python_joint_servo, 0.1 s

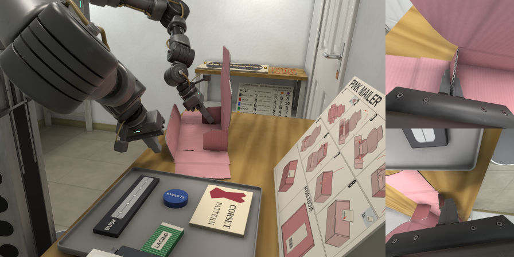R joints 58 49 -107 131 -18 -47 47, 367 -147 45, 37 46 -81, -93 22 -30, 0. L joints 77 27 -124 106 -30 -56 -38, 544 172 21, 63 -7 -77, -12 -99 -1, 2. Torso joints 776. Base. Camera 431 -897 383, 4 94 -35, 100 -3 3
right.servo_j([1.005, 0.859, -1.871, 2.278, -0.315, -0.824, 0.819])
right.gripper.move(0.000)
left.servo_j([1.341, 0.478, -2.159, 1.848, -0.515, -0.981, -0.669])
left.gripper.move(0.002)
torso.move(0.776)
base.move(0.000, 0.000, 0.000)

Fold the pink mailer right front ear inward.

right.servo_j([1.155, 0.719, -1.889, 2.213, -0.572, -0.789, 1.022])
left.servo_j([1.331, 0.469, -2.174, 1.832, -0.488, -0.971, -0.695])
left.gripper.move(0.000)
torso.move(0.775)
base.move(0.000, 0.000, 0.001)
